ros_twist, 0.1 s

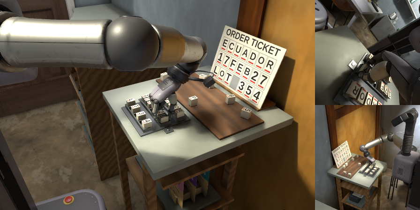R 424 -157 829, 0 0 -100, -100 -8 0, 13, tips 12 21 105, 13 57 105, 6 37 56, -8 35 50. Base. Camera 210 -701 1261, 28 78 -55, 93 -36 -2

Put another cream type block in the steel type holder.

twist: {linear: {x: 0.003, y: 0.005, z: 0.069}, angular: {x: 0.01, y: 0.01, z: -0.04}}
gripper: {position: 0.019}
thumb: {thumb_x: -0.001, thumb_y: -0.012, thumb_z: 0.001}
index: {index_x: 0.000, index_y: 0.000, index_z: 0.000}
middle: {middle_x: 0.000, middle_y: 0.000, middle_z: 0.000}
ring: {ring_x: 0.000, ring_y: 0.000, ring_z: 0.000}
cmd_vel: {linear: {x: 0.000, y: 0.000}, angular: {z: 0.00}}
